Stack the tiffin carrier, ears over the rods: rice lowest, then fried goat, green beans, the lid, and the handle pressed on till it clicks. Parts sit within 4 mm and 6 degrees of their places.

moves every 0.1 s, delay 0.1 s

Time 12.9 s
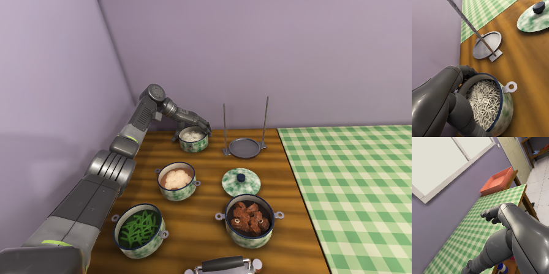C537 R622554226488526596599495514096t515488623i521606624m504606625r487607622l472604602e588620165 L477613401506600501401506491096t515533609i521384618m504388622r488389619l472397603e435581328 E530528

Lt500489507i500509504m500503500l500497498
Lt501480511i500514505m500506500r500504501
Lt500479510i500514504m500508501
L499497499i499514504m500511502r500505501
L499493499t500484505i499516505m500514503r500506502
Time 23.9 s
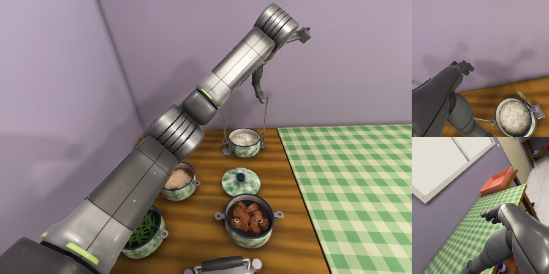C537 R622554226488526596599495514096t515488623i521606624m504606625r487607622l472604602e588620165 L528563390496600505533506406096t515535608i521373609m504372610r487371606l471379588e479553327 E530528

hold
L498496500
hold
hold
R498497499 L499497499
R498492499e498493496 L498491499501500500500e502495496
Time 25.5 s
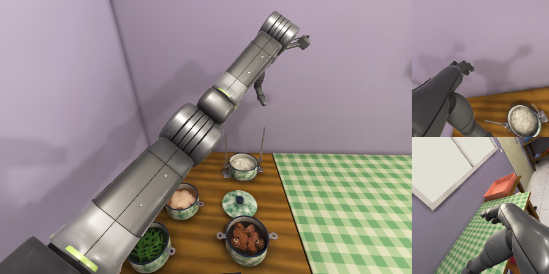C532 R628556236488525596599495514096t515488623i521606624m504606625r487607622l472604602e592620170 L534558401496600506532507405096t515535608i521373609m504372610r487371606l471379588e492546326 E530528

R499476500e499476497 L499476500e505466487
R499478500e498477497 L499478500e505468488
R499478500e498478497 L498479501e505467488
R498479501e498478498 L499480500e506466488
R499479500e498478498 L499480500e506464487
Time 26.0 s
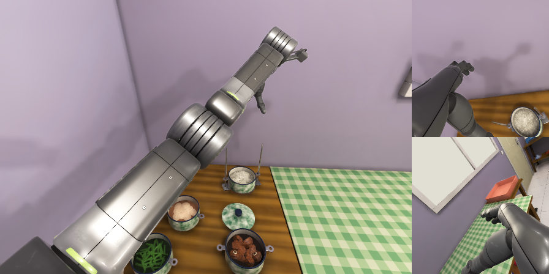C531 R630557240488525596599495514096t515488623i521606624m504606625r487607622l472604602e594622172 L537560405496600506532507405096t515535608i521373609m504372610r487371606l471379588e496544326 E530528

R499479500e498479498 L499480500e507460485
R499479500499500500500e498478498 L498481500e506464487
R499480501e497478499 L497479499e502471492
R499483501e493481499 L498481498e499481498
R499488501e492487499 L498485499e498489501
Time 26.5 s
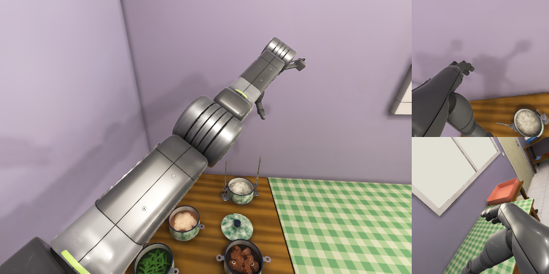C529 R632558244488526596599495514096t515488623i521606624m504606625r487607622l472604602e595622175 L539561408496600506532506405096t515535608i521373609m504372610r487371606l470378588e500538323 E530528

L498493500
hold
hold
hold
hold
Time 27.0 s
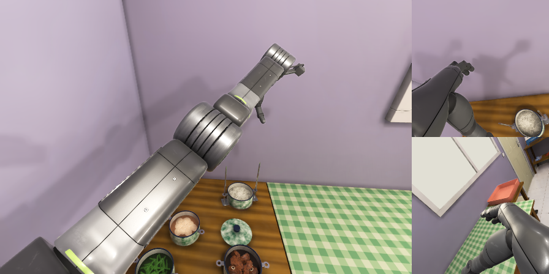C529 R633561245488526596599495513096t515488623i521606624m504606625r487607622l472604602e594624175 L539563409496600506532507405096t515535608i521373609m504372610r487371606l470378587e500540324 E530528

hold
B501497502
B503489507
B507478514
R502500499500500501500 B511467522
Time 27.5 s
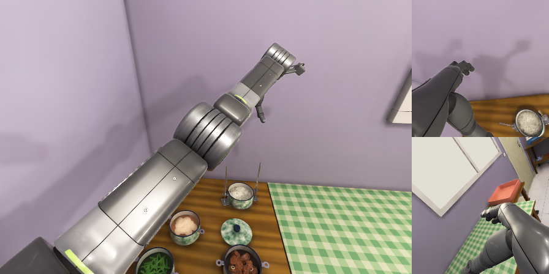C529 R633560244489526596599494513096t515488623i521606624m504606625r487607622l472604602e594624175 L540563409497600506532507405096t515535608i521373609m504372610r487371606l470378587e502540324 E530528

B515458528
B517450532
B519446535
R500499501 B520443537
B520444537
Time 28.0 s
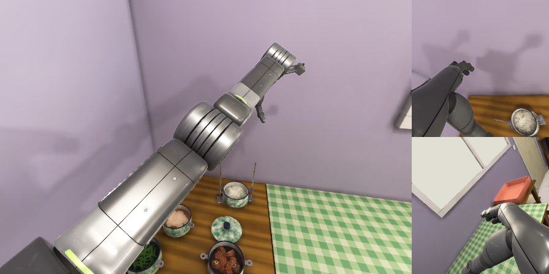C529 R633561245488526596599496513096t515488623i521606624m504606625r487607622l472604602e590624175 L539562409496600506532507405096t515535608i521373609m504372610r487371606l470378587e499540325 E530528

B519446536
B517452533
B514458528
B512465523
B508477515
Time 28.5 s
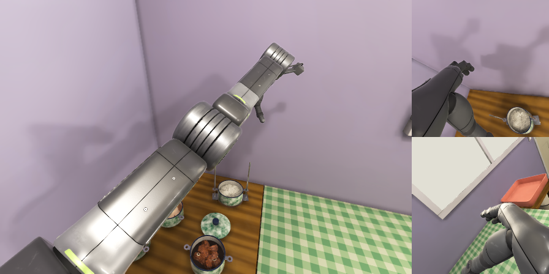C529 R632561245488526596599496514096t515488623i521606624m504606625r487607622l472604602e593623175 L539563409496600506532507405096t515535608i521373609m504372610r487371606l470378587e499540325 E530528

B504488508
hold
hold
hold
hold
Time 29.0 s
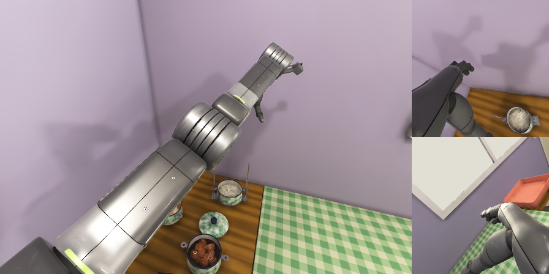C529 R632560245488526596599495513096t515488623i521606624m504606625r487607622l472604602e595623175 L539563409497600506532507405096t515535608i521373609m504372610r487371606l470378587e500540325 E530528

hold
hold
hold
hold
hold
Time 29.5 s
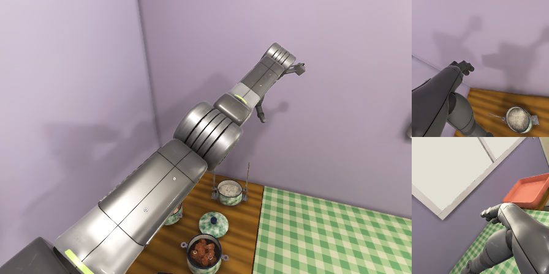C529 R633561245488526596599496513096t515488623i521606624m504606625r487607622l472604602e594623175 L539563409496600506532507405096t515535608i521373609m504372610r487371606l470378587e500540324 E530528

hold
hold
E506509
E518530
E530552
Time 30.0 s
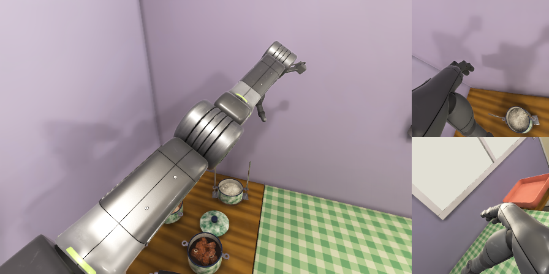C530 R633560243489526596599495512096t515488623i521606624m504606625r487607622l472604602e593623174 L541562409497600506531507405096t515535608i521373609m504372610r487371606l470378587e501540324 E531529

E533559
E525544
hold
hold
hold
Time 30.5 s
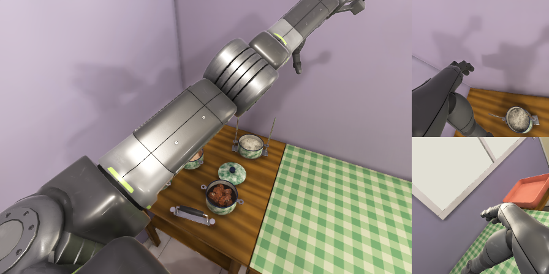C542 R634555228502526597600495499096t515488623i521606624m504606625r487607622l472604602e586618164 L564558403497600506518507402096t515535608i521373609m504372610r487371606l470378587e514535325 E538542

hold
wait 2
L497503498500502500500t500498502i500502502m500502502r500503503l501503503
L494508494500504500500t500496505i500504504m500504504r500505504
L488517489500506500500t500496505
L484522485500508500500t500498501i500501500m500501500
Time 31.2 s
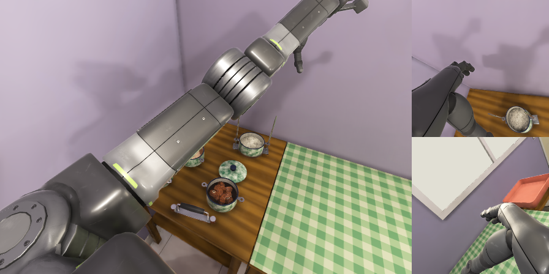C543 R634555228502526597600495499096t515488623i521606624m504606625r487607622l472604602e585618164 L564559402497600507516507401096t515533609i521374611m504374612r487374609l471381591e511543330 E538542

L481527480499510500500t500501499i500501501m500501501
L479532475499513500500t500499500i500502501m500501500
L476538471499515500500t500493504i499506504m500504502l499497497
L473543469499517500500t500486507i499509504m500506502
L472543468499518500500t499500500i499500500m499500500
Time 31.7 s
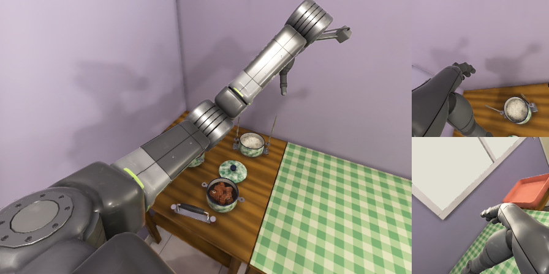C543 R634555227502526597600495499096t515488623i521606624m504606625r487607622l472604602e586618164 L554575391499600507495507400096t515528613i521380614m504378614r487376610l472382592e495580337 E538542

L472543468499518500500i500496498
L473543468499518500500m500496499
L474544469499517500500e455545488
L473544469499517500500t500501500
L473545469499518500500
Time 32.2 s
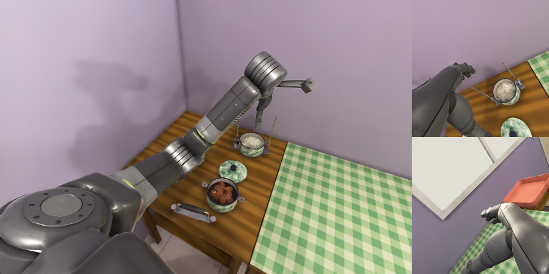C543 R634555227502526597600495499096t515488623i521606624m504606625r487607622l472604602e586618164 L543594377501600507469507405096t515529613i521378613m504376614r487376610l471381590e479600334 E538542

L473544468499518500500
L474544469499517500500
L474543469499517500500
L474544469499517500500
L474543470499517500500
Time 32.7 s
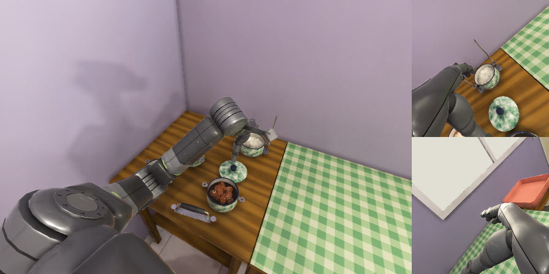C543 R634555227502526597600495499096t515488623i521606624m504606625r487607622l472604602e586618164 L531615361503600506442507419096t515530613i521378613m504376614r487376610l471381590e454616323 E538542

L474544470499517500500
L475543471499517500500
L477541473499516500500
L480536477500514500500
L486526484500510499500
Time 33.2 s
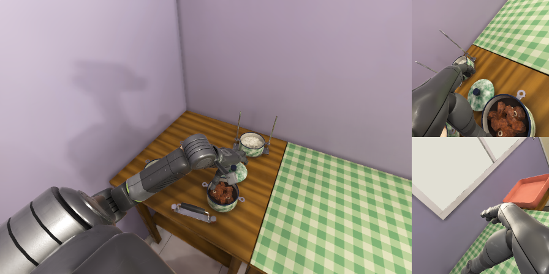C543 R634555227502526597600495499096t515488623i521606624m504606625r487607622l472604602e586618164 L518638345505600504420506440096t515530613i521378613m504376614r487376610l471381590e425619306 E538542

L492517490499506500500
L497508497499502500500
hold
L500500502500500500500
L500499501
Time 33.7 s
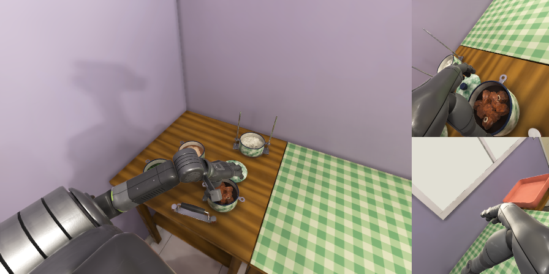C543 R634555227502526597600495499096t515488623i521606624m504606625r487607622l472604602e586618164 L515644342506600503416506446096t515530613i521378613m504376614r487376610l471381590e420619303 E538542

hold
hold
hold
L502501502
L503502503
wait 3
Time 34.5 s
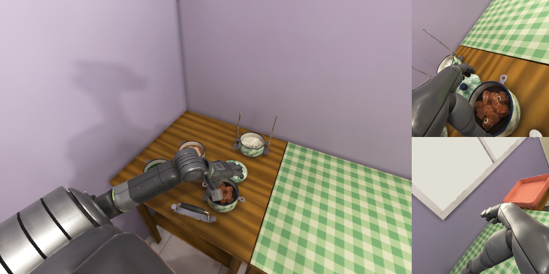C543 R634555227502526597600495499096t515488623i521606624m504606625r487607622l472604602e586618164 L515645342505600503416506446096t515530613i521378613m504376614r487376610l471381590e421619304 E538542

L499506500
L499512499
L499521499
L500524500
L500523500
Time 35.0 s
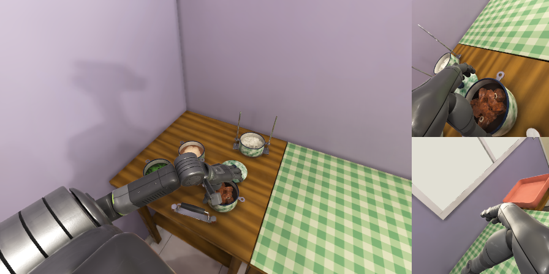C543 R634555227502526597600495499096t515488623i521606624m504606625r487607622l472604602e586618164 L515650342505600503416506446096t515530613i521378613m504376614r487376610l471381590e420619302 E538542

L500518501
L500510501
hold
hold
Lt500497501i500503502m500503502r500503502l501503503
Lt500495503i500505504m500505504r500505504l501505505
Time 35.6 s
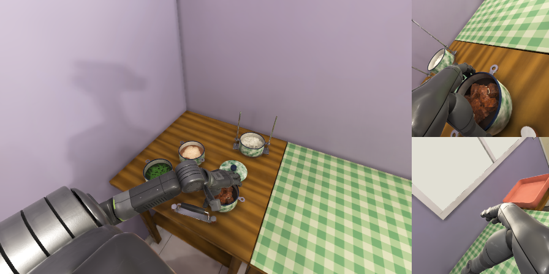C543 R634555227502526597600495499096t515488623i521606624m504606625r487607622l472604602e586618164 L515656341505600503416506446096t515530613i521378613m504376614r487376610l471381590e420621299 E538542

L500500501m500505504
Lt500498502i500505504m500505504r500505503l500505504
Lt500499501i500504503m500506504r500505504l500505504
Li500501500m500506503r500505503l500505504
Lt500497501m500506503r500504503l500505504
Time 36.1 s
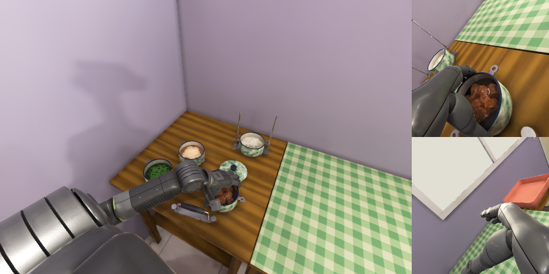C543 R634555227502526597600495499096t515488623i521606624m504606625r487607622l472604602e586618164 L515656341506600503416507446096t515525616i521382618m504383620r488383615l472388597e420621299 E538542

Lt500496502m500505503r500506503l500504503
Lt501495503m499500500r500505503l500506504
Lt501496502m500499499r500505503l500506504
Lt500499501m500501500r500501501l500503502
Lt500492503i500504502m500505502r500502501l500497498
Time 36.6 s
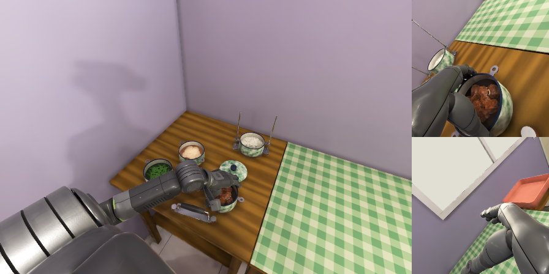C543 R634555227502526597600495499096t515488623i521606624m504606625r487607622l472604602e586618164 L515656341506600503416506447096t515521619i521383617m504386622r487390620l472396603e420621299 E538542

Lt500482505i500510504m500509503r500503501
Lt500473506i500513505m500510502r500504501
L501500501m500510502r500505501
L501496501t500476504i499512504m500513502r501507502l499501501
L501490501
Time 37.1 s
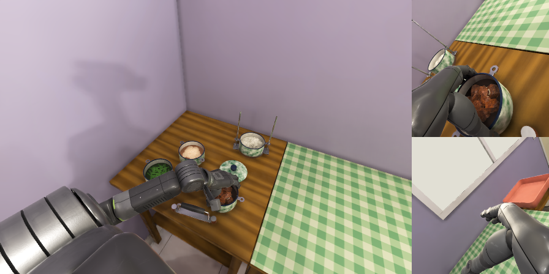C543 R634555228502526597600495499096t515488623i521606624m504606625r487607622l472604602e586618164 L515656342505600503416506446096t516514621i521387619m504388623r487390620l472395602e420621299 E538542

L501477502t499478504m501514503
L500466502t497478503
L500460501
L500459500t495478503r502507502
L501467501
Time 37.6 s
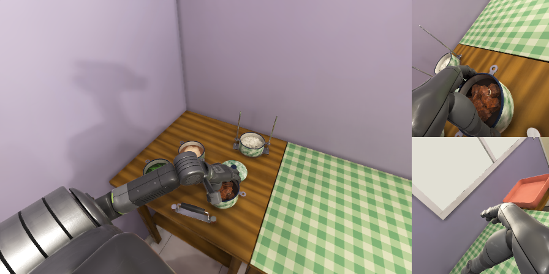C543 R634555227502526597600495499096t515488623i521606624m504606625r487607622l472604602e586618164 L515644341506600503416506446096t518513622i521387619m503388623r487391621l471396602e420618304 E538542

L500477501
L500490501
Lt494479502i499512504r502509502
hold
hold
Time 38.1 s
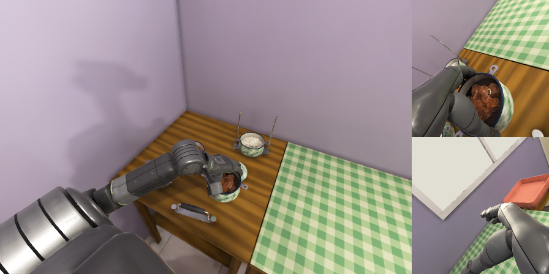C543 R634555227502526597600495499096t515488623i521606624m504606625r487607622l472604602e586618164 L515637341505600503416506446096t517512622i521387619m503387623r487390620l471396602e421617307 E538542

L503494504t493481502i499514504m502516502r503509502
L505489508500499500500
L510479517
L514472524500498501500
L519464531500497501500
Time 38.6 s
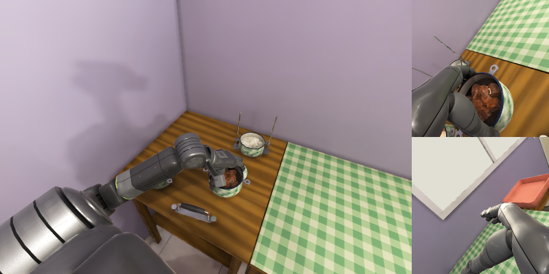C543 R634555227502526597600495499096t515488623i521606624m504606625r487607622l472604602e586618164 L518631347505600503417506445096t516512622i522387619m504387623r487390620l471396602e427616313 E538542

L521461534500497501500t493481502r503510503
L522458535500497500500
L521457536501497500500
L521457535501497500500
L522458537501497500500t495482502i497513504r502512503
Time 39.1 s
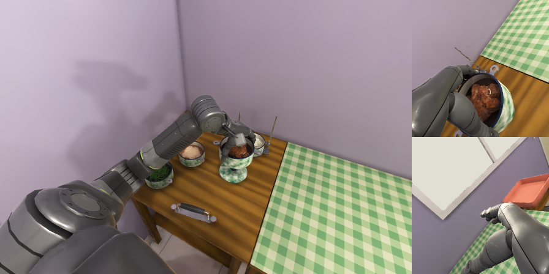C543 R634555227502526597600495499096t515488623i521606624m504606625r487607622l472604602e586618164 L527614362504600503419505441096t515513622i522387619m504387623r488389620l471396602e441611326 E538542

L524462539500497500500
L525468542500497500500
L526476544501497500500
L528484547501496500500
L529491549501496501500
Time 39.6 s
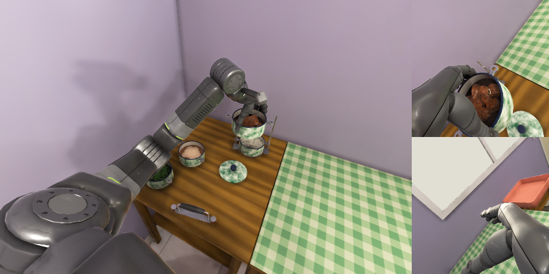C543 R634555227502526597600495499096t515488623i521606624m504606625r487607622l472604602e586618164 L541599384503600502422503437096t515513622i522387619m504387623r487390620l471396602e463596339 E538542

L529496549501497501500
L528501547501497500500
L525508543
L518519531501498499500
L509526517
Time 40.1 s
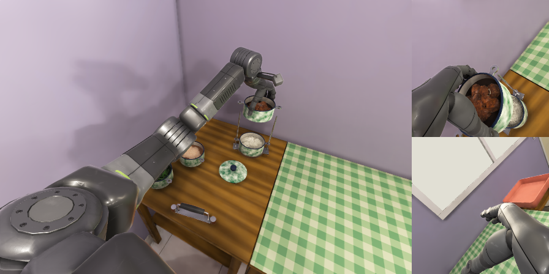C543 R634555227502526597600495499096t515488623i521606624m504606625r487607622l472604602e586618164 L553602405501600502425502434096t515513622i522387619m504387623r487390620l471396602e480584341 E538542

L503525507502499500500t496483502r503513503
L500517503
L499507501
hold
L499498499
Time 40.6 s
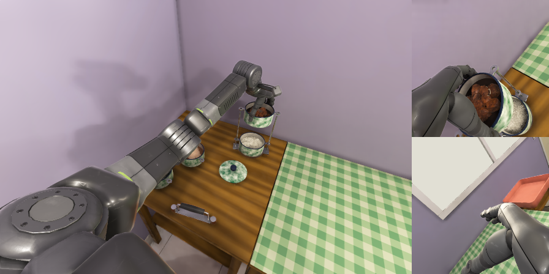C543 R634555227502526597600495499096t515488623i521606624m504606625r487607622l472604602e586618164 L554611407501600503426503433096t515513622i522387619m504387623r487390620l471396602e481587340 E538542

Li497514505
L499497499
hold
hold
L498495498
L498494498
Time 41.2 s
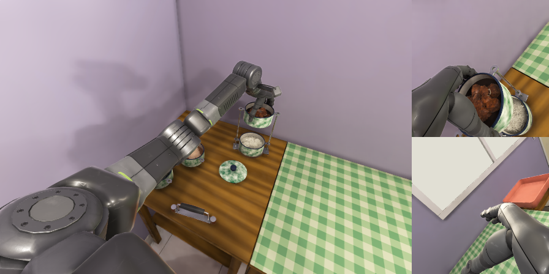C543 R634555227502526597600495499096t515488623i521606624m504606625r487607622l472604602e586618164 L554611407501600503426503433096t515513622i521387619m504387623r487390620l471396602e481587340 E538542

L498495498t495484502i496514504
hold
hold
L498498499
L498499499499499500500
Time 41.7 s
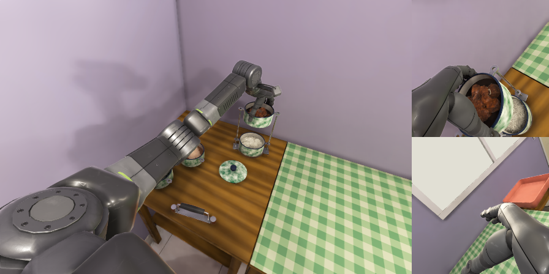C543 R634555227502526597600495499096t515488623i521606624m504606625r487607622l472604602e586618164 L554611407501600503426503433096t515513622i521387619m504388623r487390620l471396602e480587340 E538542

L499500500
L499501500
L499504499
L498508499m501515502r504513503
L499510499
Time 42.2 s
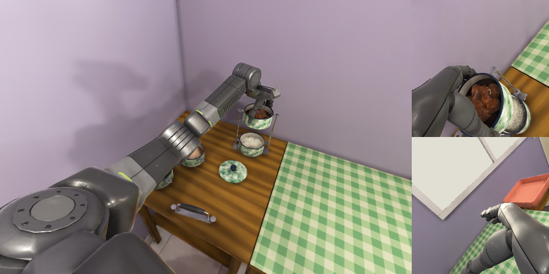C543 R634555227502526597600495499096t515488623i521606624m504606625r487607622l472604602e586618164 L554613407501600502426502433096t515513622i521387619m504388623r487390620l471396602e480588340 E538542

L499512499
L499519499
L499526499
L499532499
L499534499
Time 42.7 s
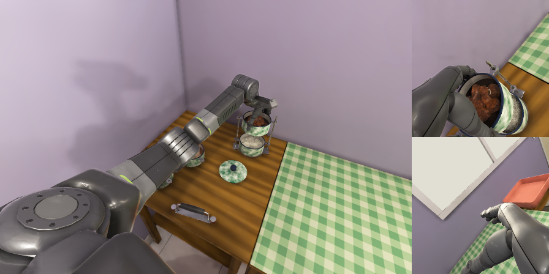C543 R634555227502526597600495499096t515488623i521606624m504606625r487607622l472604602e586618164 L554624406501600502426502433096t515513622i521387619m504388623r487391621l471396602e480592338 E538542

L499531500
L499527499
L499519499
L499513499r504514503
L499507499
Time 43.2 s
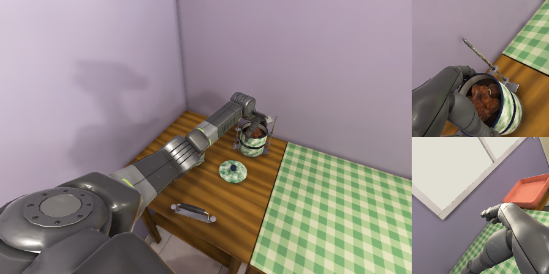C543 R634555227502526597600495499096t515488623i521606624m504606625r487607622l472604602e586618164 L554639406501600502426502433096t515513622i521387619m504388623r487391621l471396602e480597335 E538542

L499504499
hold
L499498500
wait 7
L499499500t497492501i498507502m501507501r502507502
Lt499500500i500500501m500500501r500500501
L500497499t500501499i500499499m500499499r500499499l500499499
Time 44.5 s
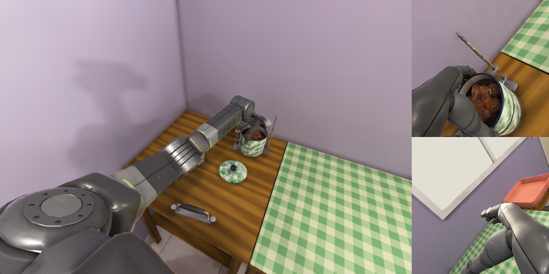C543 R634555227502526597600495499096t515488623i521606624m504606625r487607622l472604602e586618164 L554641407501600502426502433096t516514622i521386619m504387623r487390621l471396602e481598335 E538542

L499495499t500502499i500499499m500499499r500499499l500498499
L499491499t500502499i500499498m500498498r501498498l500497498
L498485500t500503499i500497498m500497498r501497498l500497498
L499475500t500508496i500490493m500491493r501490493l500489491
L498465498t500514492i500487490m500490491r500488491l499484486
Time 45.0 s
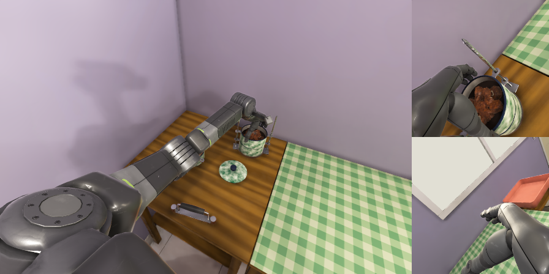C543 R634555227502526597600495499096t515488623i521606624m504606625r487607622l472604602e586618164 L554637407501600502426502433096t516518620i521384617m504384621r488387618l472394601e480597335 E538542

L497462487t500515489i500489491m500490491l499486488
L493466474t498510492m500493494r500492493
L490476460t499505495i500498499r500494495l499496495
L487484451i500501502l499497496
L483493447499500500500i500501502
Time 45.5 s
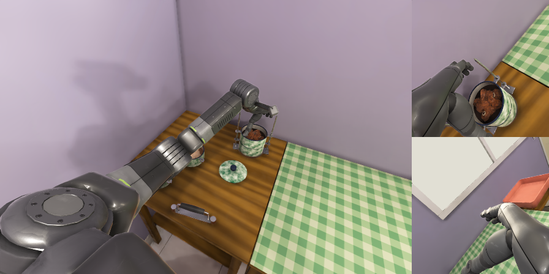C543 R634555227502526597600495499096t515488623i521606624m504606625r487607622l472604602e586618164 L551621393501600503426503432096t515534609i521371608m504372610r487372606l471379588e472601335 E538542

L477496450
L464501463499499500500
L452506479
L445510489499499500500
L443511492499499499500
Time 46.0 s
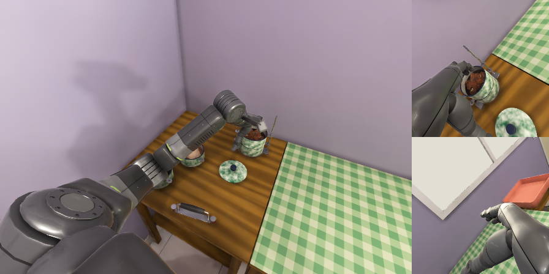C543 R634555227502526597600495499096t515488623i521606624m504606625r487607622l472604602e586618164 L533622377502600503427503431096t515534609i521372609m504371610r487371606l471379588e452610329 E538542

L443511493
L443511493500499500500e441497482
L444510492500499500500
L443510492500498500500
L444510492
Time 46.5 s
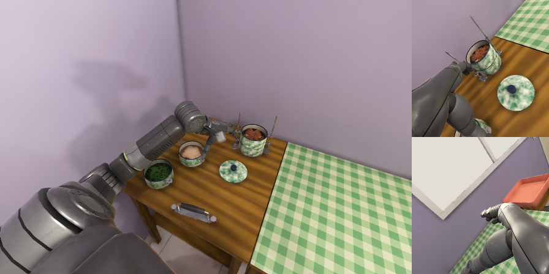C543 R634555227502526597600495499096t515488623i521606624m504606625r487607622l472604602e586618164 L509627374503600503429505430096t515534609i521372609m504371610r487371606l471379588e429609322 E538542

L445511493
L444511493500499500500
L444511493e460491461
L445510492500498500500e468496458
L445511492e475499457
